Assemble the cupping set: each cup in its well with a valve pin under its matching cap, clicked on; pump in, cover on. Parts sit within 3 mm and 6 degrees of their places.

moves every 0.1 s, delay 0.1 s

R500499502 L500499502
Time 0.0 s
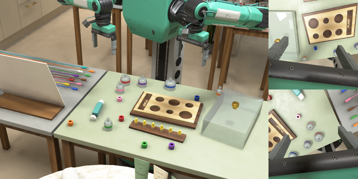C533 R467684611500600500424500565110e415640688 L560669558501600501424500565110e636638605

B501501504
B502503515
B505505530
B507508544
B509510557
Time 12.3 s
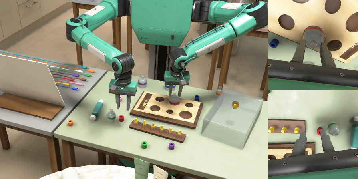C533 R491723550500600500402500520032e435662624 L552730588501599517400501501032e632632598

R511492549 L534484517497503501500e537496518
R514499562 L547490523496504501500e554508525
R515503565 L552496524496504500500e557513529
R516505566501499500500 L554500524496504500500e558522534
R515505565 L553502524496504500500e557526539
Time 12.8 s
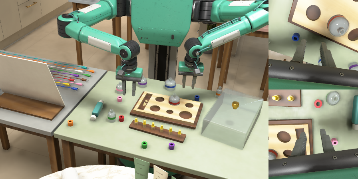C533 R497720575500600499402500520032e423660631 L571723596500599511400499507032e654632609

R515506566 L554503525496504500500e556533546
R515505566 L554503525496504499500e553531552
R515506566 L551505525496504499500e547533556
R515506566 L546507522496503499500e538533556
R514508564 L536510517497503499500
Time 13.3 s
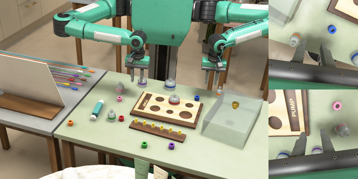C533 R507723609500600499402500519032e418661634 L599725608500600504401499514032e685648635

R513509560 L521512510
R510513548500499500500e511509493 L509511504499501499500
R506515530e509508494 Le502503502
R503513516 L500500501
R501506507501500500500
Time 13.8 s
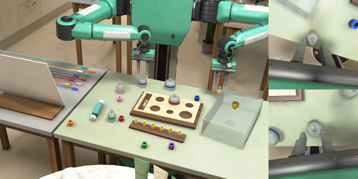C533 R513728635500600499402500518032e422665632 L610730613500600500402500517032e693656649

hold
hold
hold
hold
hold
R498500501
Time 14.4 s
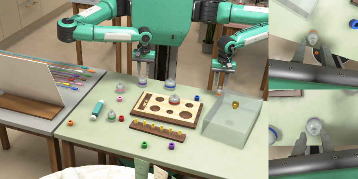C533 R514730637500600500402500518032e422666631 L610730613500600500402500517032e694657649

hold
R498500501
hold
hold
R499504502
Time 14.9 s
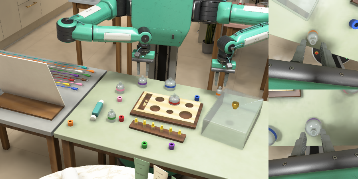C533 R513730637500600500402500518032e422666632 L610730613500600500402500517032e694657649

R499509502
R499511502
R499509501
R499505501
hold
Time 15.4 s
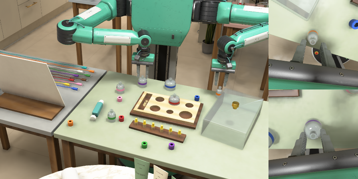C533 R513735637500600500402500518032e422669632 L610730613500600500402500517032e694657649

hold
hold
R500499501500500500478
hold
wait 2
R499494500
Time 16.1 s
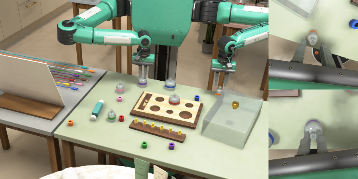C533 R513735637500600500402500518014e422669632 L610730613500600500402500517032e694657649

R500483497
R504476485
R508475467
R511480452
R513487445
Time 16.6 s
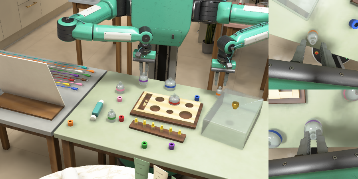C533 R515727630500600500402500518014e423664631 L610730613500600500402500517032e694657649

R514493445
R514494444
R513495444
R513496444e524497488
R513498446e527498488
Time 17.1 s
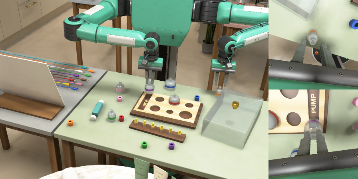C533 R522722599499600501402499518014e433662625 L610730613501600500402500517032e694657649

R512501449e528501489
R509505461e522504492
R505510476
R502510490
R500505498
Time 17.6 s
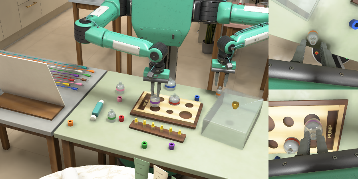C533 R527724575499600500402499518014e445662619 L610730613500600500402500517032e694656649

hold
hold
hold
R499503501 L500505500
R499507501 L500510500
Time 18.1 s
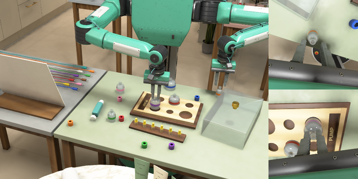C533 R527726575499600500402500518014e446663619 L610730613500600500402500517032e694656649

R500509501 L500510501
R500508501 L500508501
R499507502
R499505501 L499501501
R499502501
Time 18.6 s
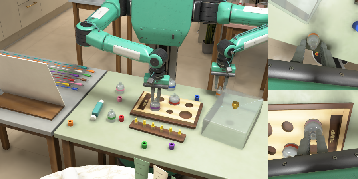C533 R527730575499600500402499518014e446666619 L611735613500600500402500517032e693657648

hold
hold
hold
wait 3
R500499502500500500526 L500499501500500500478
hold
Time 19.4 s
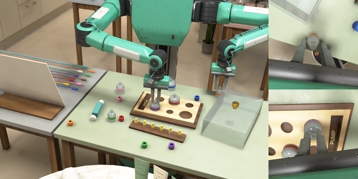C533 R527731575499600500402499518016e446666619 L611735613500600500402500517032e693657648

hold
R499499501 L499499501
R496492500500503500500 L496493500
R492481499500507500500 L493483497500500500495
R479477495500514501500 L482477489
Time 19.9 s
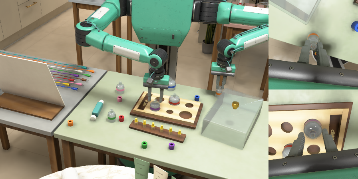C533 R526729574499600500402499521040e446666619 L610733612500600501402500517015e693657648

R459483490500523503500 L467478479
R443493485500529503500 L455481470
R437501484500531503500 L449485466
R438506484500531504500 L449489467e455480447
R440507485499531505500 L450490468
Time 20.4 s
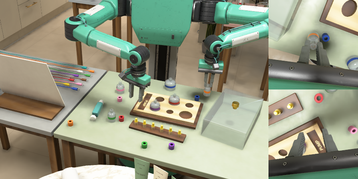C533 R501724568494600502423495563040e433661625 L589724598501600501402501517015e678648626

R439508485499531505500 L451490467
R438508484498531504500 L450490467
R437508484498531504500 L449491466e448492465
R437508484497531505500 L449492466e448493469
R438508484497530505500 L452497468e451498474
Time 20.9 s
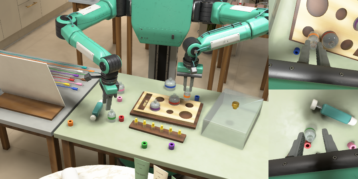C533 R468729560488599505471492595040e421663632 L562719580501600501401501517015e652641604

R439508484496530505500 L456505471
R442509485496529505500 L468512478
R446511486496528505500 L483517488
R458513489496523505500 L496515496
R475514494497515504500 L501507500
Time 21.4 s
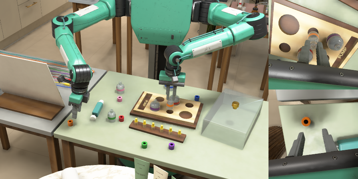C533 R436735552482598507525497597040e416665636 L545725569501600501401501517015e631643594

R489511497498508502500
R497505500
R500501501
hold
hold
hold
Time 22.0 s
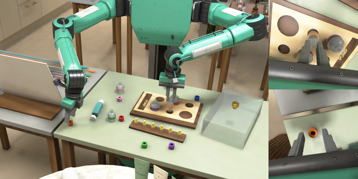C533 R431740551480598507535500594040e417668636 L545726569501600500402501517015e631644594

hold
R502499501 L502499501
R503499501
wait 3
L500504500
L500508500
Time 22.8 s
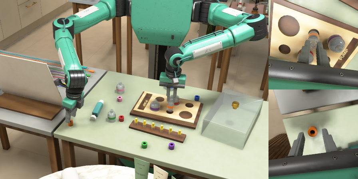C533 R432740551480598507535500594040e417668635 L545726569501600500402501517015e631644594

L500510500
L500509501
R500498501 L500508501
L500505501
L500502501
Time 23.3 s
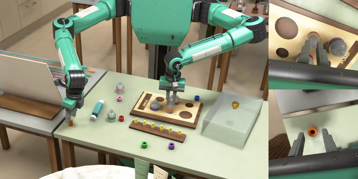C533 R432740551480598507535500594040e417668635 L545731569501600500402501517015e630647594

hold
hold
L501499501500500500513
hold
hold
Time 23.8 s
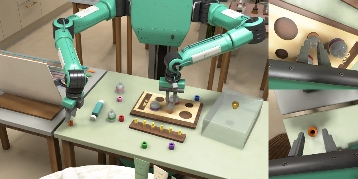C533 R432739551480598507535500594040e417668635 L545731569501600500402501517028e630648593

hold
L500497500
L499487496e497493500
L496478488
L489483467
L482497449
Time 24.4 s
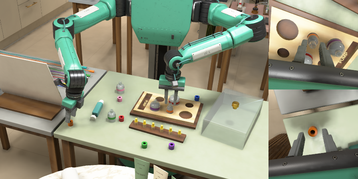C533 R432739551480598507535500594040e417667635 L544727566501600500402501517028e629645594

R500500500 L480509442e455516487
L482515446e457519490
L487517462e466521493
L494517480e478517496
L498510492
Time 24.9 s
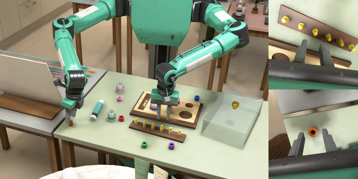C533 R432740551480598507535500594040e417667635 L534731540501600501402501517028e611652589

L500503498
hold
hold
L501506500
L501512500
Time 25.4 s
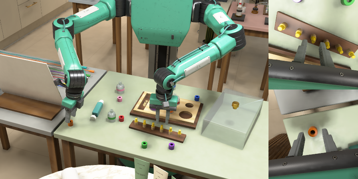C533 R432739551480598507535500594040e417668635 L534734538501600500402501517028e608654589

L500513501
L500510501
hold
hold
hold
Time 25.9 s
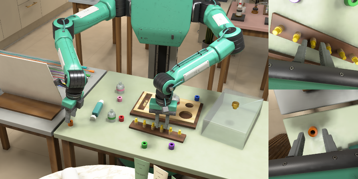C533 R432739551480598507535500594040e417668635 L534739538501600500402501517028e607658589

L501499501
L501499501500500500480
hold
hold
hold
L500497501
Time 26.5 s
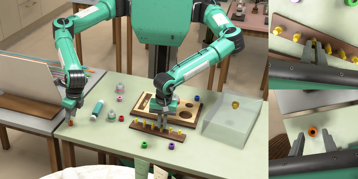C533 R432739551480598507535500594040e417668635 L534739538501600500402501517009e607658589

L501488501500500500497
L502477504
L506469517e514481503
L511468533e524476505
L516470545e533476508
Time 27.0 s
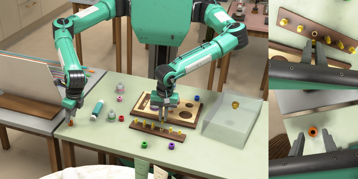C533 R432740551480598507535500594040e417667635 L535729542501600500402501517009e611653589

L517477551e535481510
L517482550e531486510
L515488544e525490509
L511497532
L507505519
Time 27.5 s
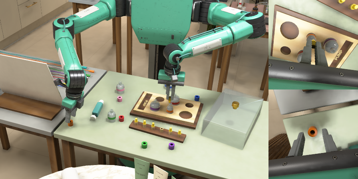C533 R432739551480598507535500594040e417668635 L544720566501600500402501517009e628642594

L503506509
hold
L500500502500501500500
hold
R500500501
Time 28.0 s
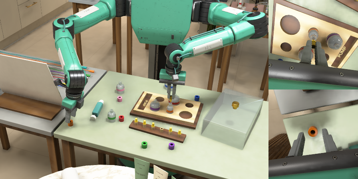C533 R432739551480598507535500594040e417668635 L545722569501600500402501518009e631642595

R500506500 L501502501
R500513500 L500506501
R500514500 L500509501
R500510501 L500510501
L501509501
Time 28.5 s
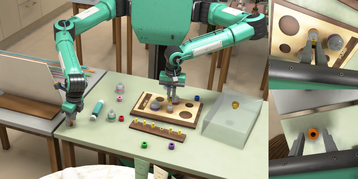C533 R431745551480598507535500594040e418670635 L545725569501600500402501518009e631644594

L500506501
L500503501
hold
hold
R501499501500500500470 L500500501500500500523
hold
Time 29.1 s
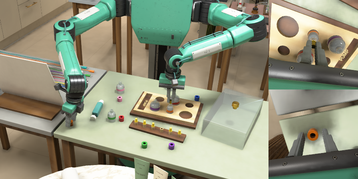C533 R431745551480598507535500594040e418670635 L545727569501600500402501518009e630645594

hold
R500499501 L501499501
hold
hold
hold
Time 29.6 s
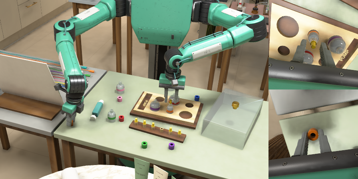C533 R431745551480598507535500594023e418671635 L545727569501600500402501518032e631645594

hold
R504494502500498500500 L500494505
R511484503500494500500 L501486514
R526477506500488501500 L502484530e508487505
R544477510500482501500 L504490550e510488506
R556480512500478500500e509487493 L505498563e510493505
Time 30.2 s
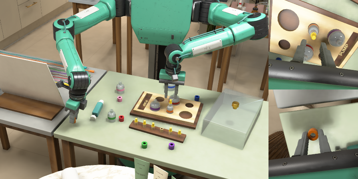C533 R437740551480598505526500597023e417668635 L545723575501600500402501518032e633642595

R561483512500476500500 L506502568e508496504
R561484511501476500500 L505504567e503499501
R562486512501476500500 L505505567e498499499
R563485512500475499500 L504506566e491499497
R562486513500475499500 L504508562e485501495
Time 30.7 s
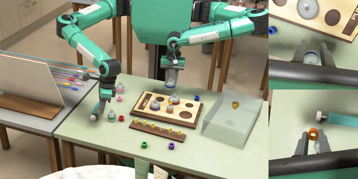C533 R469731556479598496483500599023e424661630 L549724610501600500402501518032e635639597

R562485513500476500500 L503511551e486507492
R562484513500476500500 L502514533e486511493
R562485512500476500500 L501513516
R562486512500476500500 L500506506
R562485513500476500500
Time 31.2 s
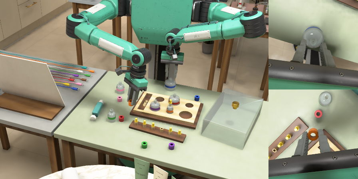C533 R502724562483598487441500581023e438657623 L551730631501600500402501518032e628642594

R562485514500476499500 L500499502
R560487513500477499500
R557491512500478500500
R546497510500482500500
R530505507500487500500
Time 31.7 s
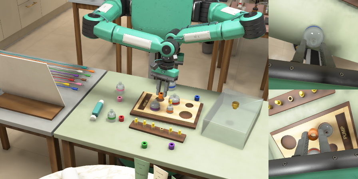C533 R535717567490598482412500548023e457654616 L551730632501600500402501518032e628642594

R514508503500493499500
R504504502
hold
hold
R499499501
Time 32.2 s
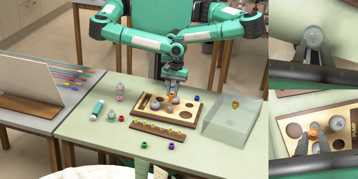C533 R544719568493598481407500537023e463656615 L551730632501600500402501518032e628642594

hold
hold
R497500501 L498500501
hold
hold
hold
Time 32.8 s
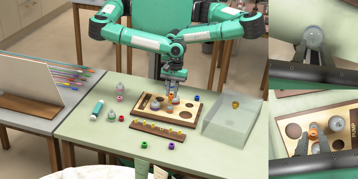C533 R544720568493598481407500537023e463656615 L551730632501600500402501518032e628642594

R499506501 L500505501
R499514502 L500510501
R499515502 L499511501
R500511501 L499508501
R500508501 L499504501
